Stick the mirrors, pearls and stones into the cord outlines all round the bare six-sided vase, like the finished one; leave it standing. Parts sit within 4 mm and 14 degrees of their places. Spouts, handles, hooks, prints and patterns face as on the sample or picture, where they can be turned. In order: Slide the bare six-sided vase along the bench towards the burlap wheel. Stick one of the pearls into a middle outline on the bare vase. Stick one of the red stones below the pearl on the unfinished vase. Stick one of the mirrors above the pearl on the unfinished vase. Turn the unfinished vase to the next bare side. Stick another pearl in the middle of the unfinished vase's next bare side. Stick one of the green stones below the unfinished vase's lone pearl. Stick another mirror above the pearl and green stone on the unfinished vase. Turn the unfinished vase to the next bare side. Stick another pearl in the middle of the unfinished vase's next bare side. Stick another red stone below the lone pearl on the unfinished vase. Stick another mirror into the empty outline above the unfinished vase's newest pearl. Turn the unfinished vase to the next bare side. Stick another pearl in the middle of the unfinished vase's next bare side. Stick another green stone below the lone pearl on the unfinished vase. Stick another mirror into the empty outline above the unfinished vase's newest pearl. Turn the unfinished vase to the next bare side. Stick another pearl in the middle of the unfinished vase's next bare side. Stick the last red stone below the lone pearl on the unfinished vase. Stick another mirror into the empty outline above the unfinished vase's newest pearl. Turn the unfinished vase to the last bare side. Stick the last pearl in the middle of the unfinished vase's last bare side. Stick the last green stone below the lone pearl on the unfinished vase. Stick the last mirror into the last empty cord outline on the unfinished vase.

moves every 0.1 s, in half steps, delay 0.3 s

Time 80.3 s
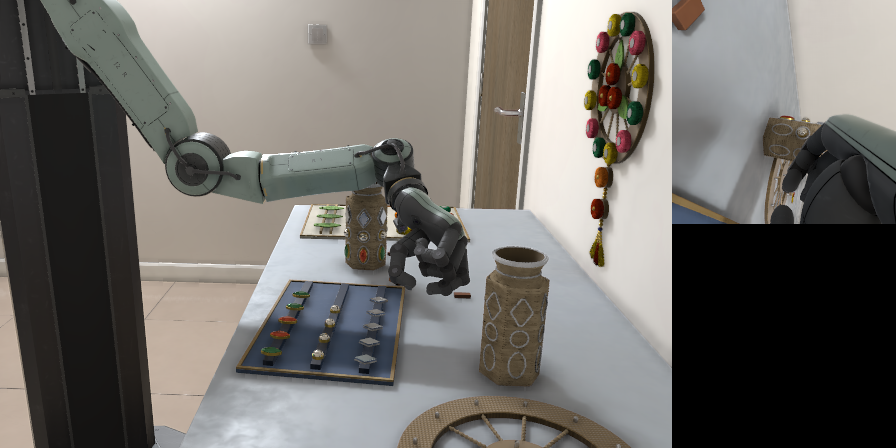C517 R530589463460561432585496447006t522538628i524574630m508552590r487549580e440554521

R464502519513524474500
R462504519513522474500
R462504519513522476500
R462504519513524476500
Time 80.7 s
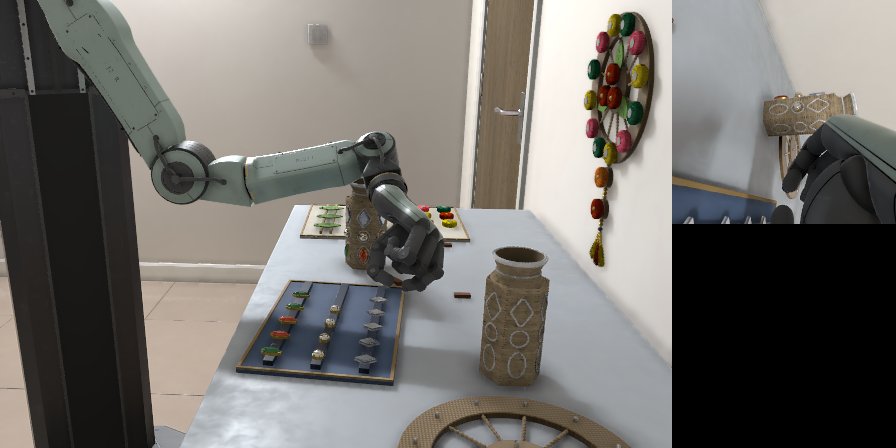C517 R522590468464576446572486432006t522538628i524574630m508552590r487549580e433558522

R462504519513524474500
R462504519513522474500
R459504520513522476500
R459506520513524476500
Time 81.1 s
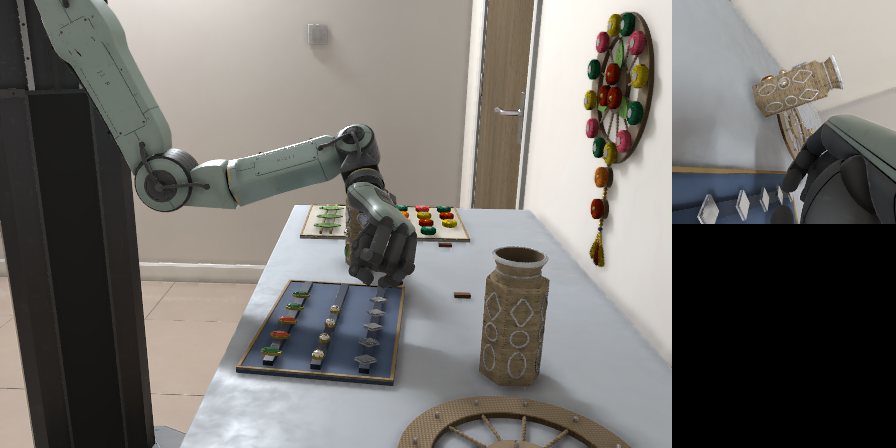C517 R514592473472587460556481419006t522538628i524574630m508552590r487549580e425561522

R460506518513524474500
R462506519513522474500
R459506520513522476500
R459506520513522476500
